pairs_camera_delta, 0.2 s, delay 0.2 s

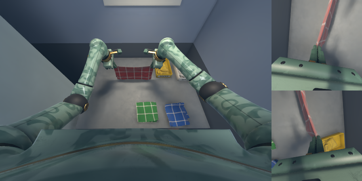R 120 -178 656, -16 18 97, 0 -98 18, 2. L -152 -176 656, 17 18 97, 1 98 -18, 2. Base. Head 0 60. Camera 1459, 0 -50 -87

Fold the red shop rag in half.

R: grip=-1 | L: position x=+0 y=+0 z=+0 grip=-1 | base forward=+0 left=+0 turn_left=+0.0
